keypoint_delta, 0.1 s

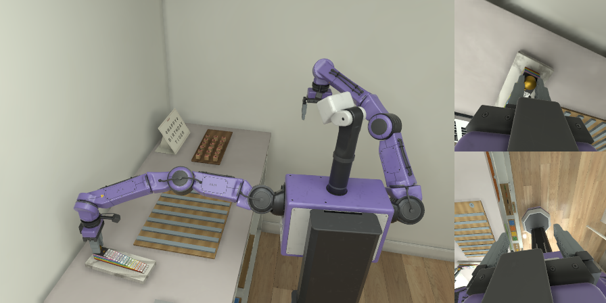R 385 729 1431, 0 100 0, 100 0 -9, 94. L -479 1076 1012, 0 100 0, 2 0 100, 25. Base. Camera 1998, 1 54 84, 100 -1 0

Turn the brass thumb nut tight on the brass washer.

R500500500 L500500499520500486483501518 B500500500
